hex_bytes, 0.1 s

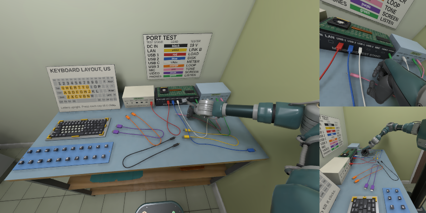R 185 545 466, -25 96 8, 32 0 95, 3, tips 18 34 105, 19 60 106, 6 43 73, -10 40 65, -21 39 59. Base. Head -4 45. Camera 564, 0 71 70, 100 0 0

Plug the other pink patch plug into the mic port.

7E97FE852800800800F06800800800800800800800800800800800800800800800800800800800800
